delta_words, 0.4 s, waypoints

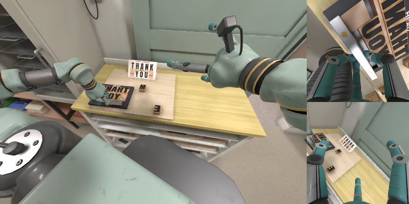R 125 166 300, -34 29 89, 93 0 36, 142, tips 0 -82 147, 71 41 147, -71 41 147. L -272 486 402, 8 98 17, 14 -18 98, 15, tips 0 23 147, 7 -9 143, -7 -9 143. Base. Camera 546, 0 77 64, 100 0 0

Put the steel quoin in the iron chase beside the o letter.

R right 0 tipaway 0 L left 1 down 3 tipnear 3 tipleft 1 close 15t500488495i499506498m501506498 B500501500
